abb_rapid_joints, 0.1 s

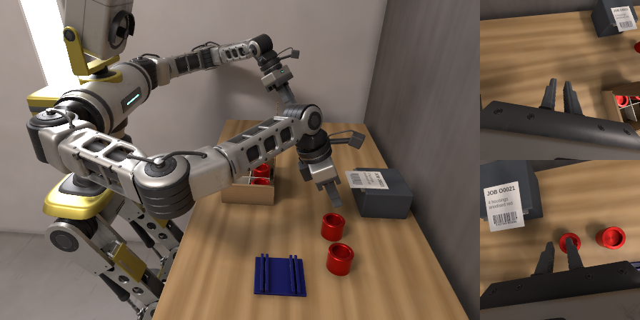R joints 87 30 -79 75 -111 79 40, 623 -158 94, 42 4 -90, 9 -100 0, 22. L joints 87 60 -72 105 -99 73 21, 531 238 159, 52 -24 -82, -41 -91 0, 15. Torso joints 349. Base. Camera 488 -748 533, -11 85 -51, 99 12 -2
T_ROB_R: MoveAbsJ [87.0,29.7,-79.0,74.8,-110.9,78.8,39.5], vmax, fine, tool0;
T_ROB_R: g_MoveTo 22.4;
T_ROB_L: MoveAbsJ [87.3,60.2,-71.7,105.3,-99.2,73.0,21.1], vmax, fine, tool0;
T_ROB_L: g_MoveTo 14.6;
Set_torso [348.9];
Set_base [0.0,0.0,0.0];

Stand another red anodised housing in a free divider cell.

T_ROB_R: MoveAbsJ [85.8,29.9,-79.4,75.3,-111.7,77.8,40.1], vmax, fine, tool0;
